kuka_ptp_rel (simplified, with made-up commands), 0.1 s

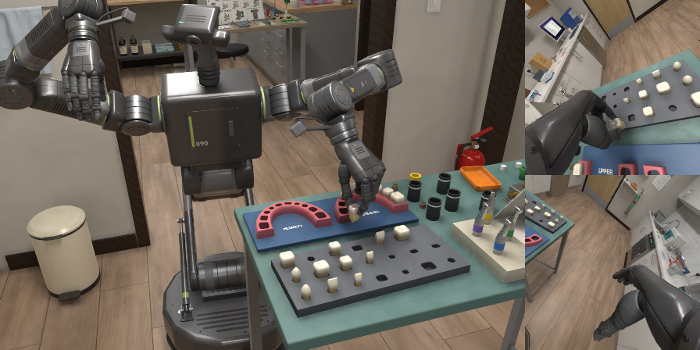R joints 153 58 -81 109 -75 107 -126, 379 -256 286, 0 0 -100, 100 0 0, 96, tips 15 -12 123, 21 106 124, 4 106 125, -13 107 122, -28 104 102. L joints 136 42 -113 91 79 -79 74, 617 262 101, 0 0 -100, -89 -45 0, 6, tips 15 -31 124, 16 -61 125, 7 -44 66, -10 -41 58, -21 -40 53. Torso joints 158. Base. Camera 1396 -35 617, -87 12 -47, 15 99 -4

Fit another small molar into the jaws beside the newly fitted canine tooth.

L: PTP_REL {A1 1.00, A2 0.03, A3 -0.14, A4 2.58, A5 0.47, A6 -4.62, A7 7.29}
L: GRIP(0.0)
L: SET_middle({middle_x 0.0, middle_y 0.0, middle_z -1.0})
L: SET_little({little_x -0.3, little_y -1.0, little_z -1.4})
